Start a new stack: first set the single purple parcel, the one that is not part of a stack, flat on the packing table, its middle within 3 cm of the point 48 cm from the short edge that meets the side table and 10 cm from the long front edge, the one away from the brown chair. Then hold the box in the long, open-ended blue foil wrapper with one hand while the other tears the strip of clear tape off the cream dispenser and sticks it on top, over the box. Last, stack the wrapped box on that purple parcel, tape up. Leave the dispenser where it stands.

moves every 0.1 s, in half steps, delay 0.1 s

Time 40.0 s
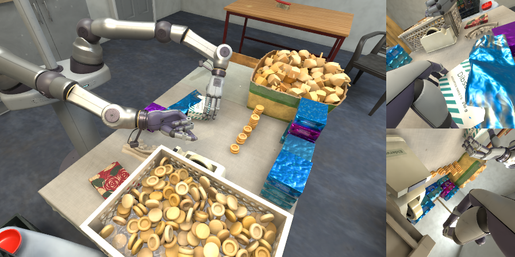C545 R502620361578494437562519576000t517543637i523554638m506532584r489528571 L520657443484599497506504600106t517519631i529375632m505379634r482382633

Rm500500496
Rm500500496
R499500497499502502500
R499498494496504502500
R500498490493506503500
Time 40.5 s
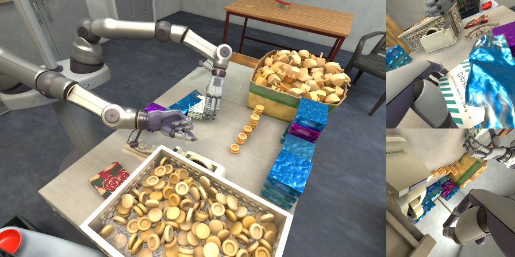C545 R502620360577494437563520575000t517543637i523555638m505532582r489528571 L520657443484599497506504600106t517519631i529375632m505379634r482382633

R496498488492506504500
R496496488492508504500
R497498486492508504500
R498498489492508504500
R497496491493506503500
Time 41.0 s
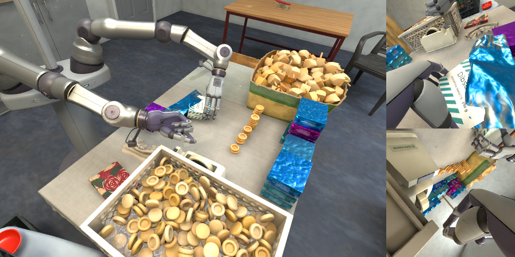C545 R501619357573493432567528569000t516542637i523553638m506532582r489528571 L520657443484599497506504600106t517519631i529375632m505379634r482382633

R498486492494506501500t502511497i499493497
R501494496t503512496i499490495
R501488498498500499500t502508498i499493497
R500492500499500497500t503508498
R500496500
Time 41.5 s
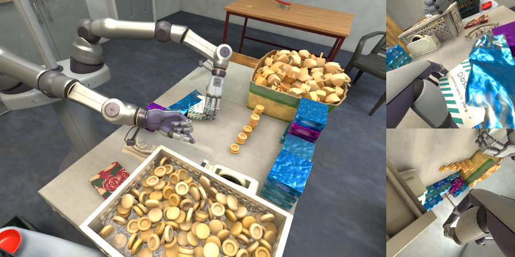C545 R500617356571490431568530566000t515543637i523553637m506532581r489528571 L520657443484599497506504600106t517519631i529375632m506379634r482382633

hold
hold
hold
R508498517503496502500 Lt500495501i500514505m499504501
R516496537509492504500 Li500514505m499504501
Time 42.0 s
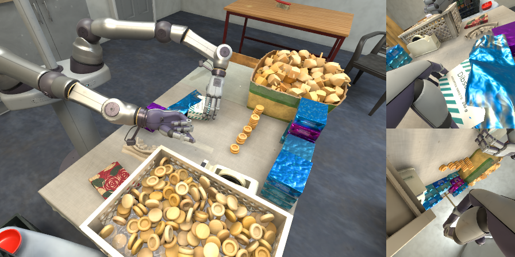C545 R501616356571490431569530566000t515543637i523553637m505532581r489528571 L520657443484599497506504600106t517519631i529375632m506379634r482382633

R521492561514488505500 Li500514505m499504501
R524492575517484507500 Li500514504m499503500
R521494585520482509500 Li500514504m499503500
R516492586520482509500t503509497i499491496 Li500513504m499503501
R510494587519482511500t503508498 Li500512504m499503501
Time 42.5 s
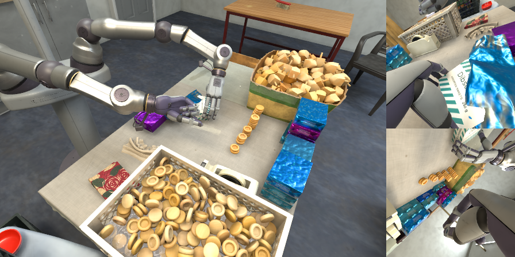C545 R507615375580505440557522579000t515543637i523553637m505532581r489528571 L520657443484599497506504600106t517519631i529376632m506379634r482382633

R506496587518482512500t503510497i499490496 Li500513504m499503501
R500498588520484514500t503512496i499488495 Li500513504m499503500
R495498589520484514500t504514495i499486493 Li500513504m499503500
R489498587519484515500t504512496i499488495 Li500513504m499503500
R485500585519484515500t504514495i499486493 Li500513505m499503501
